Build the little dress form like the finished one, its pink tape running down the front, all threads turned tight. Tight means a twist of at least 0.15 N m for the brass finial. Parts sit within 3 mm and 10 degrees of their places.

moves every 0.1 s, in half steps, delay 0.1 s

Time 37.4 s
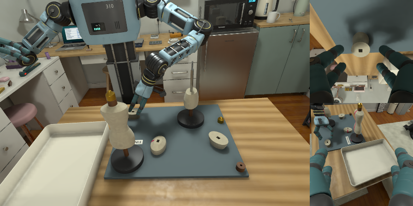C534 R374545389576552461462486408112t519434631i519566631m481566631r481434631e326566470 L469616410452588506487499401059t519538631i519462631m481463631r481537631e547557462

L485536504
L487536503
L488534504t500494500i500506500m500506500r500494500
L490528503t500488500i500512500m500512500r500488500
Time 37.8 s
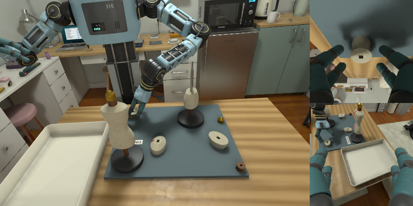C534 R374545389576552461462486408112t519434631i519566631m481566631r481434631e326566470 L466622410452587507487501401059t519538631i519462631m481463631r481537631e544560462

L491522502t500488500i500512500m500512500r500488500
L496514501t500488500i500512500m500512500r500488500
Lt500489500i500512500m500512500r500488500
Lt500497499i500505499m500505499r500495499
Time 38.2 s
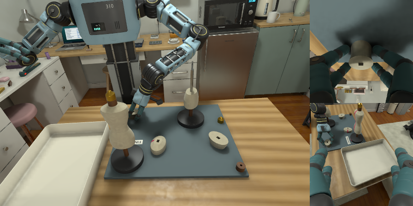C534 R374545389576552461462486408112t519434631i519566631m481566631r481434631e326566470 L465626410452587507487501401036t518526631i519474631m481474631r481526631e543562461

L501504504500500500500t500494497i500509496m500511496r500489496
Lt500489496i500517494m500519493r500481493
Lt500488496i500517494m500519493r500480493
Lt500491498i500514496m500516495r500484495
